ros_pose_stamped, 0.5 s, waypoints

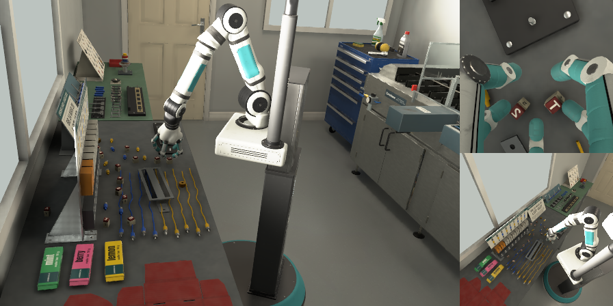R 405 110 57, 23 -30 -93, -56 73 -38, 62, tips 0 -39 147, 37 -12 146, 23 32 147, -23 32 146, -37 -12 147. Base. Camera -221 1751 883, 19 -89 -42, -97 -24 8
pose: {position: {x: 0.4048, y: 0.1101, z: 0.0573}, orientation: {x: -0.315, y: 0.929, z: -0.184, w: 0.060}}
gripper: {position: 0.0624}
thumb: {thumb_x: 0.0000, thumb_y: -0.0387, thumb_z: 0.1467}
index: {index_x: 0.0367, index_y: -0.0121, index_z: 0.1463}
middle: {middle_x: 0.0227, middle_y: 0.0319, middle_z: 0.1466}
ring: {ring_x: -0.0233, ring_y: 0.0322, ring_z: 0.1461}
little: {little_x: -0.0371, little_y: -0.0120, little_z: 0.1465}
base: {forward: 0.0000, left: 0.0000, turn_left: 0.000}

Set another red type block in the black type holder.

pose: {position: {x: 0.4013, y: 0.1079, z: 0.0437}, orientation: {x: -0.315, y: 0.930, z: -0.180, w: 0.059}}
gripper: {position: 0.0542}
thumb: {thumb_x: 0.0000, thumb_y: -0.0336, thumb_z: 0.1467}
index: {index_x: 0.0327, index_y: -0.0111, index_z: 0.1463}
middle: {middle_x: 0.0197, middle_y: 0.0278, middle_z: 0.1466}
ring: {ring_x: -0.0213, ring_y: 0.0292, ring_z: 0.1461}
little: {little_x: -0.0321, little_y: -0.0110, little_z: 0.1465}
base: {forward: 0.0000, left: 0.0002, turn_left: 0.000}
